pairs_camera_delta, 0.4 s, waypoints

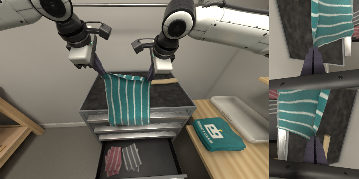R 73 -56 434, -8 37 92, -5 -93 37, 3. L -150 -80 410, 3 37 93, 5 93 -37, 2. Base. Head -3 40. Camera 1381, 0 -77 -64

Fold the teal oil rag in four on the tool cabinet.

R: position x=+0 y=-19 z=+37 rotation rx=+0.4 ry=+0.1 rz=-0.1 grip=+1 | L: position x=-4 y=-21 z=+37 rotation rx=+0.0 ry=-0.2 rz=+0.3 grip=+1 | base forward=-1 left=+0 turn_left=+0.0 | head pan=+0.1 tilt=+0.7
